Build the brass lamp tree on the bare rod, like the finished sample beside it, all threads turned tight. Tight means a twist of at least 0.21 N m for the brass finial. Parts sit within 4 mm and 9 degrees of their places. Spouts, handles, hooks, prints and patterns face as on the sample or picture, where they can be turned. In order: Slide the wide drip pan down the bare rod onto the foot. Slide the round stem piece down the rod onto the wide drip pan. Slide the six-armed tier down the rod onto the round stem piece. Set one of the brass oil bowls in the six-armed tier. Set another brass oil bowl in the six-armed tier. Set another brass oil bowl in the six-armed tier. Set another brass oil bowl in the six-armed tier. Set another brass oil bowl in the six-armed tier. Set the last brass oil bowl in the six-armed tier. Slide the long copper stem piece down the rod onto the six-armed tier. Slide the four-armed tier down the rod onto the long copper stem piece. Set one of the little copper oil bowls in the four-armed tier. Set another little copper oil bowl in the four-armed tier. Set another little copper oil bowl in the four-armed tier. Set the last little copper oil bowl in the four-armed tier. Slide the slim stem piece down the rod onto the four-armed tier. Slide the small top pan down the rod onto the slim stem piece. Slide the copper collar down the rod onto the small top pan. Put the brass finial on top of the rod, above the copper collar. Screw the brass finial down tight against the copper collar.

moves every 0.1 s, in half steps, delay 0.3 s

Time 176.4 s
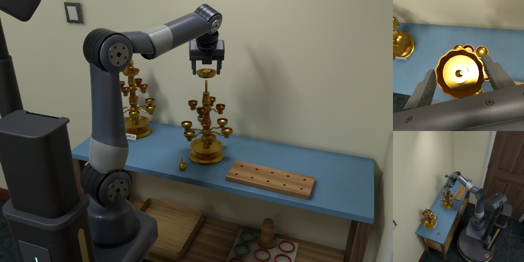C528 R510616571501587550600500499070e447572487

R500530500
R501538498
R500540497
R500536497
R501522498
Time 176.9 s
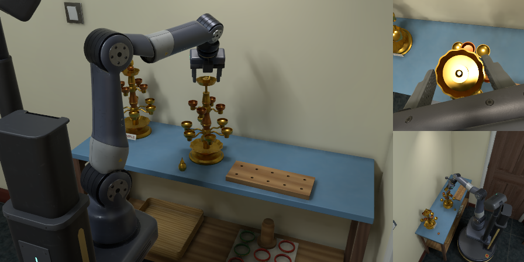C528 R510624571499587550600500502070e447572487

R501508498500500500516
hold
R498500499
hold
R500500500
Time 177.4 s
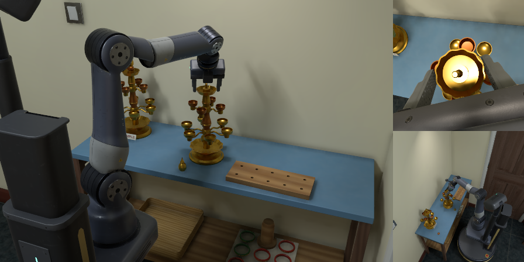C528 R510632571499587550600500502075e447572487

hold
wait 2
R500488490
R498478479
R490470463
R477470450498500499460
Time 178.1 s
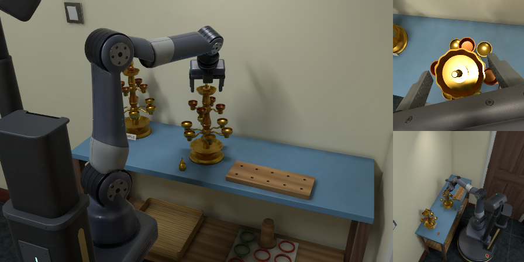C528 R510632571499587550600500502086e447572487

R451480448497502500460
R424494458494504501460
R406508475494506501467
R398520489494506501500
R397528500494504501500
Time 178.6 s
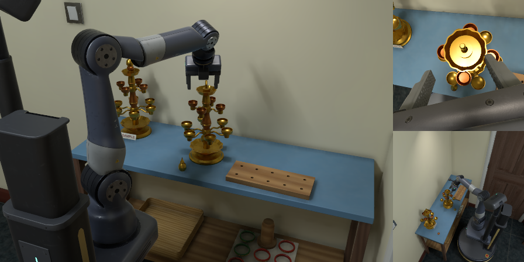C528 R505626561500587549600500501075e439571480

R397534507493504500500
R402538517493504500500
R404542525493504502500
R411548535493504502500
R416552545494502501500
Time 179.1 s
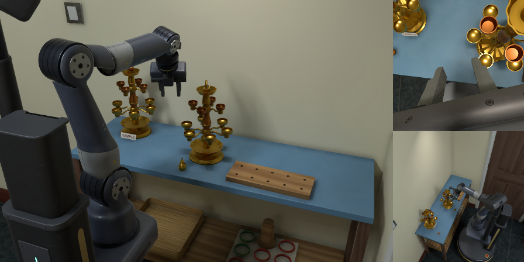C528 R477631559502590544600499496042e427572464

R418554549494500501500
R420556550493500502500
R421556548493502502500
R422556547495502504500
R421558545495502504500
